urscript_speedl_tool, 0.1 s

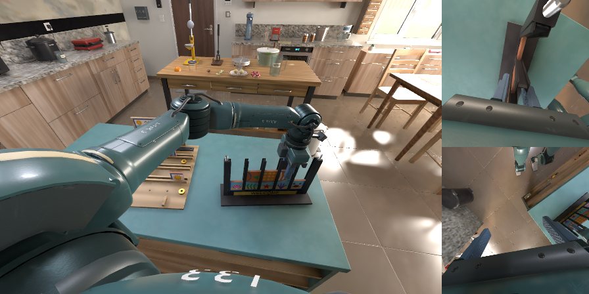R 362 166 20, 0 100 0, -83 0 56, 110. L 224 449 405, 0 100 0, 2 0 -100, 27. Base. Head 34 40. Camera 584, 0 64 76, 100 0 0

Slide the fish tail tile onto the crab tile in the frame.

speedl(in_tool([0.000, 0.000, 0.000, 0.00, 0.00, 0.00]), a=5) # right
rq_move(0) # right
speedl(in_tool([-0.001, -0.001, -0.125, 0.00, 0.00, 0.00]), a=5) # left
rq_move(193) # left
set_base([0.000, 0.000, 0.00])
set_head([0.00, 0.00])
